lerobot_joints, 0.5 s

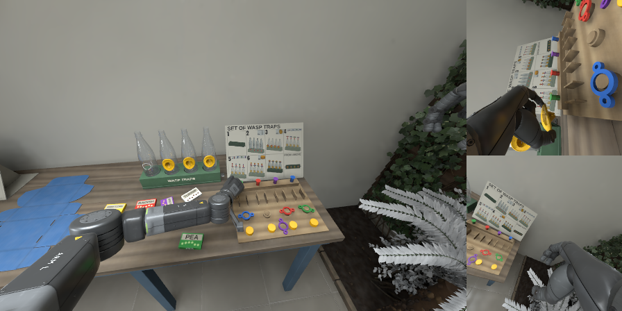R joints 126 79 -79 102 89 -100 26, 378 -441 481, 0 0 -100, 100 -8 0, 52, tips 15 13 124, 24 80 125, 7 80 125, -10 40 66, -21 39 59. L joints 61 21 -89 90 -6 -56 39, 584 11 87, 66 29 -70, -61 75 -27, 33, tips 15 -14 124, 15 -81 125, 6 -44 63, -10 -42 56, -22 -41 51. Torso joints 357. Base. Head 0 36. Camera 82 -2 644, 81 0 -59, 0 -100 0
{"right_j1.pos": 126.2, "right_j2.pos": 79.3, "right_j3.pos": -79.4, "right_j4.pos": 101.8, "right_j5.pos": 89.0, "right_j6.pos": -100.4, "right_j7.pos": 26.1, "right_grip.pos": 54, "right_thumb_x.pos": 15.4, "right_thumb_y.pos": 13.3, "right_thumb_z.pos": 124.3, "right_index_x.pos": 24.2, "right_index_y.pos": 80.2, "right_index_z.pos": 125.2, "right_middle_x.pos": 6.7, "right_middle_y.pos": 80.1, "right_middle_z.pos": 125.2, "right_ring_x.pos": -9.8, "right_ring_y.pos": 40.4, "right_ring_z.pos": 66.2, "right_little_x.pos": -21.0, "right_little_y.pos": 39.4, "right_little_z.pos": 59.3, "left_j1.pos": 60.5, "left_j2.pos": 20.6, "left_j3.pos": -88.6, "left_j4.pos": 89.7, "left_j5.pos": -6.1, "left_j6.pos": -56.2, "left_j7.pos": 38.8, "left_grip.pos": 35, "left_thumb_x.pos": 15.1, "left_thumb_y.pos": -14.1, "left_thumb_z.pos": 124.2, "left_index_x.pos": 14.5, "left_index_y.pos": -80.6, "left_index_z.pos": 125.1, "left_middle_x.pos": 6.3, "left_middle_y.pos": -44.4, "left_middle_z.pos": 62.9, "left_ring_x.pos": -10.0, "left_ring_y.pos": -42.3, "left_ring_z.pos": 56.4, "left_little_x.pos": -21.7, "left_little_y.pos": -41.4, "left_little_z.pos": 51.2, "t1.pos": 356.7, "forward.pos": 0.0, "left.pos": 0.0, "turn_left.pos": 0.0, "pan.pos": 0.1, "tilt.pos": 35.9}

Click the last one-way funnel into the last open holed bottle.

{"right_j1.pos": 126.1, "right_j2.pos": 79.4, "right_j3.pos": -79.4, "right_j4.pos": 101.9, "right_j5.pos": 89.0, "right_j6.pos": -100.3, "right_j7.pos": 26.1, "right_grip.pos": 54, "right_thumb_x.pos": 15.5, "right_thumb_y.pos": 13.4, "right_thumb_z.pos": 124.3, "right_index_x.pos": 24.2, "right_index_y.pos": 80.3, "right_index_z.pos": 125.2, "right_middle_x.pos": 6.7, "right_middle_y.pos": 80.1, "right_middle_z.pos": 125.2, "right_ring_x.pos": -9.8, "right_ring_y.pos": 40.4, "right_ring_z.pos": 66.3, "right_little_x.pos": -21.4, "right_little_y.pos": 39.4, "right_little_z.pos": 58.6, "left_j1.pos": 54.3, "left_j2.pos": 25.4, "left_j3.pos": -80.4, "left_j4.pos": 92.1, "left_j5.pos": -14.1, "left_j6.pos": -61.8, "left_j7.pos": 56.2, "left_grip.pos": 19, "left_thumb_x.pos": 15.2, "left_thumb_y.pos": -23.2, "left_thumb_z.pos": 123.4, "left_index_x.pos": 15.2, "left_index_y.pos": -71.3, "left_index_z.pos": 124.4, "left_middle_x.pos": 6.3, "left_middle_y.pos": -44.5, "left_middle_z.pos": 62.9, "left_ring_x.pos": -10.5, "left_ring_y.pos": -41.6, "left_ring_z.pos": 56.7, "left_little_x.pos": -21.3, "left_little_y.pos": -41.4, "left_little_z.pos": 51.1, "t1.pos": 357.5, "forward.pos": 0.0, "left.pos": -0.1, "turn_left.pos": 0.0, "pan.pos": 0.2, "tilt.pos": 36.0}
